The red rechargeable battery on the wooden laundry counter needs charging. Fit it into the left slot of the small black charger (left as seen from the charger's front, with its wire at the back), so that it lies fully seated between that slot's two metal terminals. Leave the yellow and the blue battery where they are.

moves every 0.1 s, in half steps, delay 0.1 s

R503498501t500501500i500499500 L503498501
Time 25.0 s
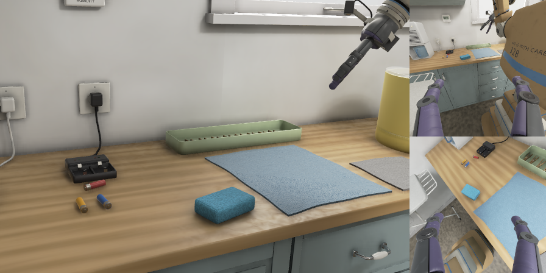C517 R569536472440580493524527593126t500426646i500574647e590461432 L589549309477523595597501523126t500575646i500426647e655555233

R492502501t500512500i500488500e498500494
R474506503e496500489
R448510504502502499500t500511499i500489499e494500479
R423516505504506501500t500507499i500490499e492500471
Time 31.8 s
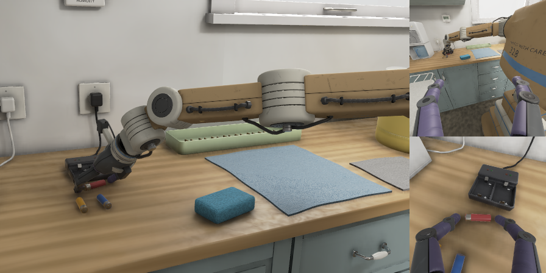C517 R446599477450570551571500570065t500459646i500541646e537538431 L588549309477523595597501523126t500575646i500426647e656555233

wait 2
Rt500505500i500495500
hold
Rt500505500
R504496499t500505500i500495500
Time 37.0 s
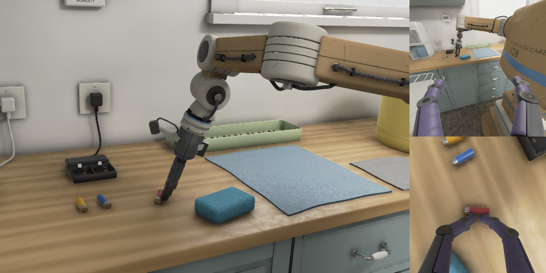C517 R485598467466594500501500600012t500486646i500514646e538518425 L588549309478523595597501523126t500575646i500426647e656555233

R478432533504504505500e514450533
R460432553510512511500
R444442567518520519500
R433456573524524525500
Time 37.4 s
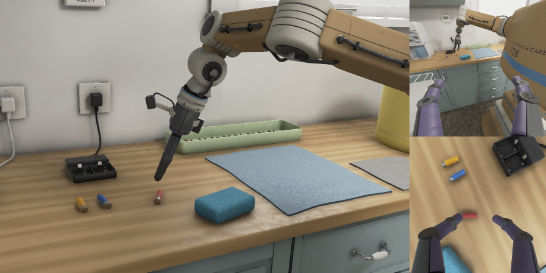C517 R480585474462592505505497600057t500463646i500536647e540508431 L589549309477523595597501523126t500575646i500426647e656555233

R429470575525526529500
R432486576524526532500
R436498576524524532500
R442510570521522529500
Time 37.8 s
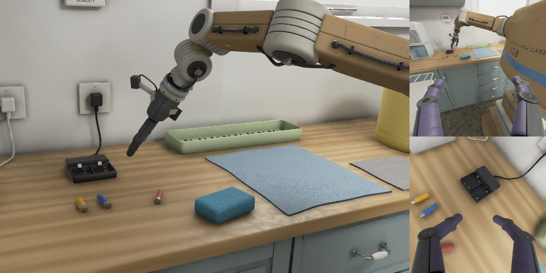C517 R465579491449582527525484596058t500462646i500537647e539512434 L588549309477523595597501523126t500575646i500426647e656555233

R449520559517516524500
R464528543512510515500
R479530529507504508500
R490524514
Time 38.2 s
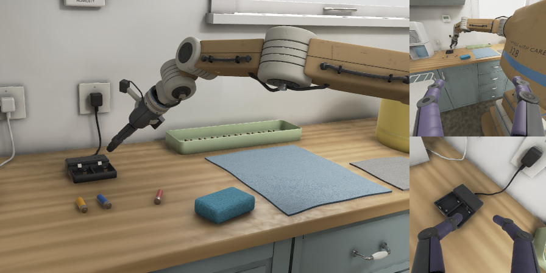C517 R454583504442569543539478589058t500462646i500537647e538523440 L588549309477523595597501523126t500575646i500426647e656555233

R499516504
R502508499
hold
hold
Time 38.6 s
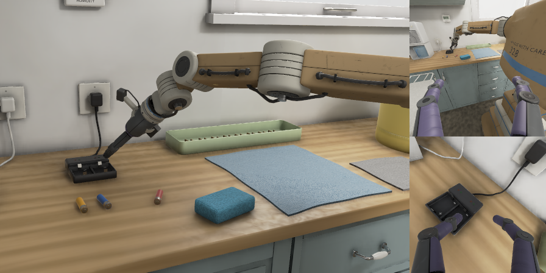C517 R452587506441568544540477589058t500462646i500537647e539528443 L588549309477523595597501523126t500575646i500426647e656555233

hold
R504500499
R504504499
R504506499
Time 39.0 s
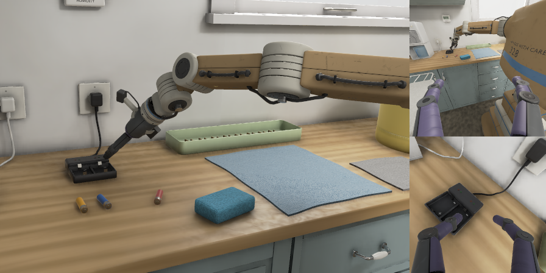C517 R452588506441568544540477589058t500462646i500537647e539529444 L588549309478523595597501523126t500575646i500426647e656555233

R501506497
R501508497
R502508499
R501506497499500503500
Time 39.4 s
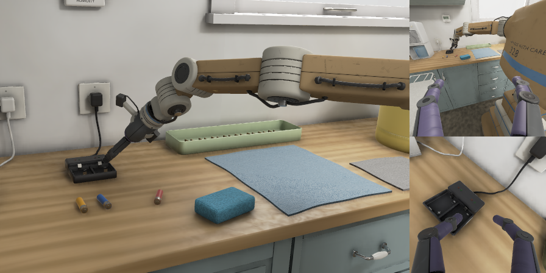C517 R452590506441568544540477589058t500462646i500537647e539530444 L588549309477523595597501523126t500575646i500426647e656555233

R504506499
R506506498500500500500
R506508498
R504506499
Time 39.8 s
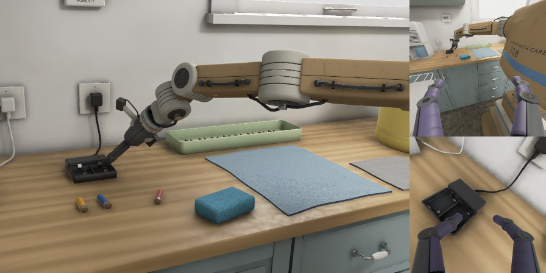C517 R452593506441568544540478589058t500462646i500537647e539532445 L588549309477523595597501523126t500575646i500426647e656555233

R504504499
R504504499
R504504499
R504502499
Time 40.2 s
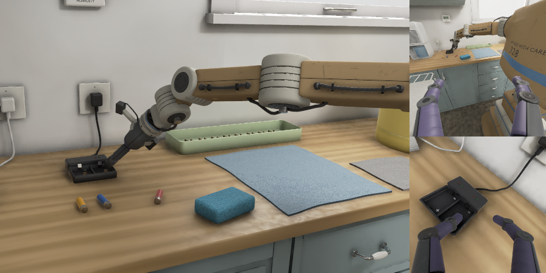C517 R452595506441568543540478589058t500462646i500537647e539534446 L588549309477523595597501523126t500575646i500426647e656555233

R506500498
R506500498
R504500499
R504496499
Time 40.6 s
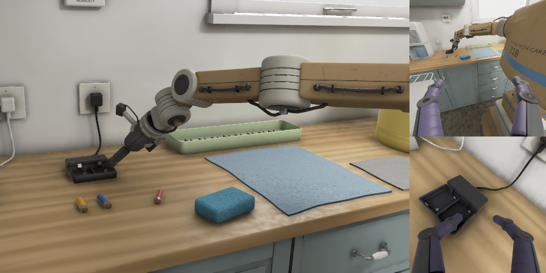C517 R452595506441568543540478589057t500463646i500537647e539534446 L588549309477523595597501523126t500575646i500426647e656555233

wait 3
Rt500499500
hold
hold
R506496500
R509494501
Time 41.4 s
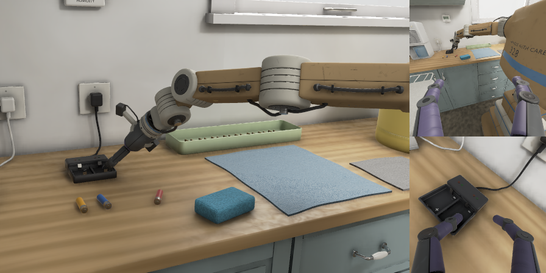C517 R452595506441568543540478589058t500463646i500537647e539534446 L588549309478523595597501523126t500575646i500426647e656555233

R516494503
R521494505
R528496507
R533496509
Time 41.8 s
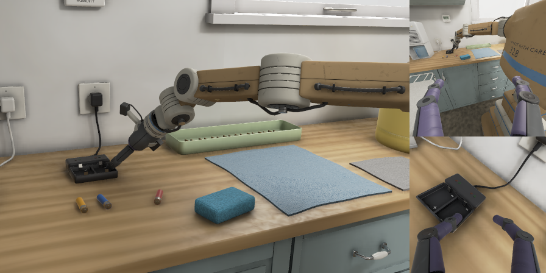C517 R454595507440568543540478589058t500462646i500537647e539533443 L588549309478523595597501523126t500575646i500426647e656555233

R538496510t500501500
R539496514
R542496515
R546496515
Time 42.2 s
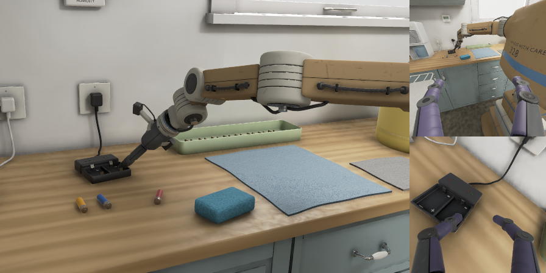C517 R461595510440568543540478589058t500462646i500537647e538531439 L588549309478523595597501523126t500575646i500426647e656555233

R548496515
R548496515
R549496518
R549496518
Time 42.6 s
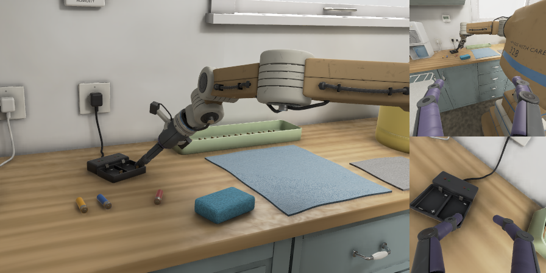C517 R471595513440568543540478589058t500462646i500537647e537530436 L588549309478523595597501523126t500575646i500426647e656555233

R549498516e501494502
R546496515e501492504
R546496515
R542496515
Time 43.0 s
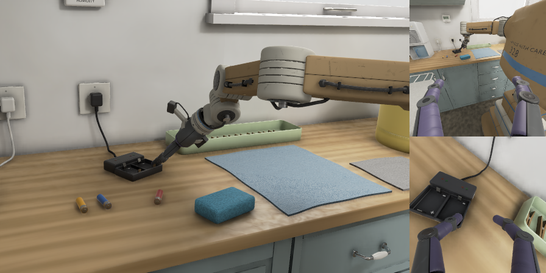C517 R481595517440568543540478589058t500462646i500537647e537529436 L588549309478523595597501523126t500575646i500426647e656555233

R539498514
R536498512
R531498510
R527496509
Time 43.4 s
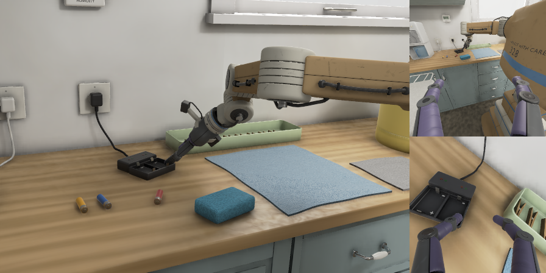C517 R488595519441568543540478589058t500462646i500537647e537529437 L588549309478523595597501523126t500575646i500426647e656555233

R520496508
R515496505
hold
hold
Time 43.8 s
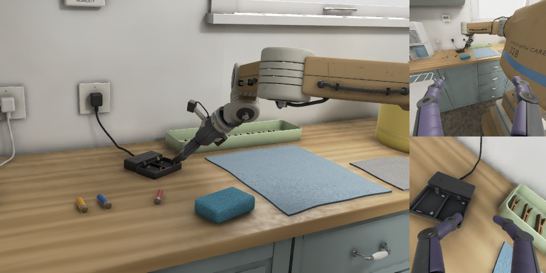C517 R491595521441568543540478589058t500462646i500537647e538529438 L588549309478523595597501523126t500575646i500426647e656555233

hold
R503480497i500492500
R502460489i500488500
R497442469496504499500i500488500
